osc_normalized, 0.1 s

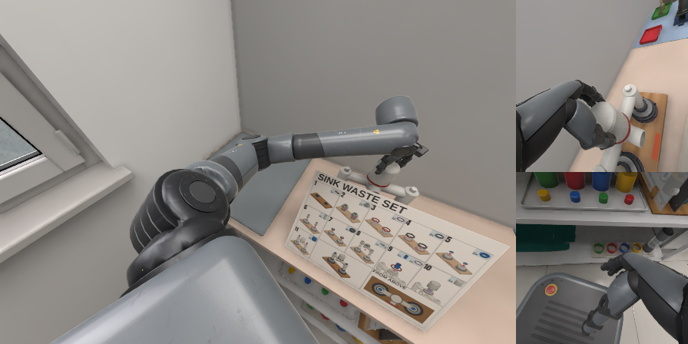R 190 -65 478, -37 37 -85, 90 -9 -43, 96, tips 17 -13 122, 29 106 123, 6 107 125, -18 107 121. L 677 142 1074, 0 1 -100, -97 23 0, 60, tips 17 -10 124, 27 -86 124, 6 -88 124, -13 -41 62. Base. Head 54 46. Camera 96 66 1466, 41 56 -72, 81 -59 0

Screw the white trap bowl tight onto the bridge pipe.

[0.000, 0.000, 0.000, 0.000, 0.000, 0.000, -1.00, 0.000, 0.000, 0.000, 0.000, 0.000, 0.000, 0.000, 0.000, 0.000, 0.000, 0.000, 0.000, -0.003, 0.000, -0.002, 0.004, -0.005, -0.310, 0.04, -0.001, 0.030, 0.006, 0.003, -0.014, 0.000, 0.000, -0.015, 0.003, 0.000, 0.000, 0.000, 0.000, 0.000, 0.000, 0.000, 0.000]
